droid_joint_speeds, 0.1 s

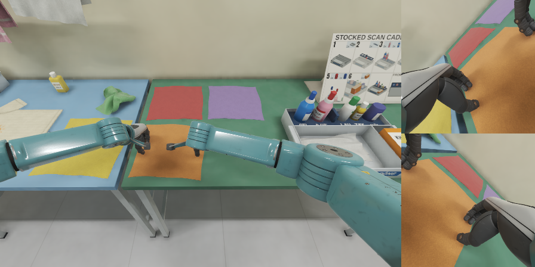R joints 63 6 -84 72 21 -72 78, 551 10 18, 1 0 -100, 100 -5 1, 36, tips 15 21 125, 22 72 126, 4 73 125. L joints 67 42 -89 90 33 -51 66, 560 213 18, 1 0 -100, -100 5 -1, 35, tips 15 -22 124, 21 -72 126, 4 -72 125. Torso joints 344. Base. Head 0 49. Camera 134 0 578, 66 0 -75, 0 -100 0

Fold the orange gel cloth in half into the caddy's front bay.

[-0.02, -0.01, -0.01, -0.04, -0.02, 0.04, 0.00, 0.63, 0.000, 0.000, 0.000, 0.000, 0.000, 0.000, 0.000, 0.000, 0.000, -0.03, -0.02, 0.00, -0.04, -0.03, 0.03, 0.01, 0.63, 0.000, 0.000, 0.000, 0.000, 0.000, 0.000, 0.000, 0.000, 0.000, 0.000, 0.000, 0.000, 0.00, 0.00, 0.00]
